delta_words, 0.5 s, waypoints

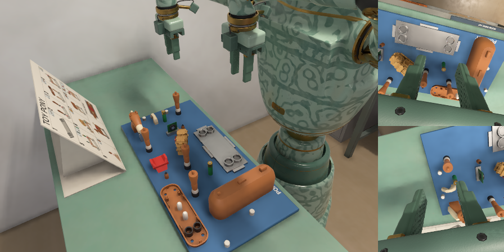R -86 403 863, 0 100 0, 48 0 -88, 41. L 105 367 636, 1 100 0, 48 0 -88, 41. Base. Camera 657, -5 64 76, 100 8 0

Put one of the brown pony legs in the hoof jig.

R left 8 down 114 near 20 cw 1 L left 124 down 111 near 52 cw 1 B500500500
